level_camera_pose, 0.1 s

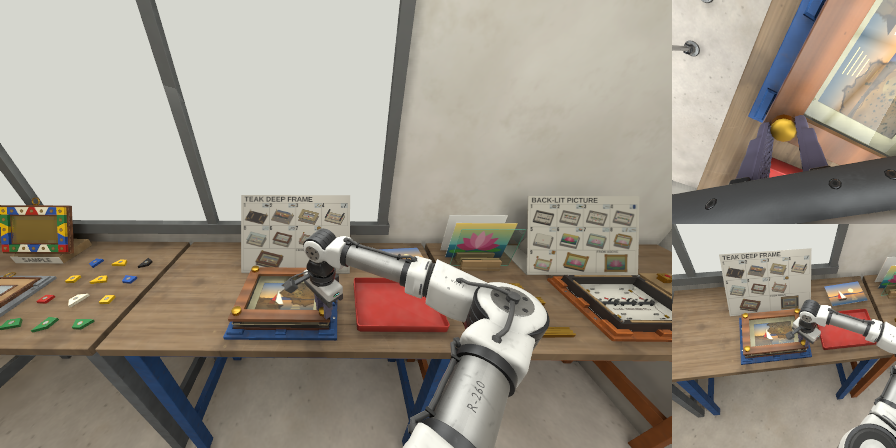R -35 549 451, 0 100 0, -64 0 76, 26. Base. Camera 619, 0 51 86, 100 0 0
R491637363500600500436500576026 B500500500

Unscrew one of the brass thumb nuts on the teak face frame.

R491637362500600500405500531019
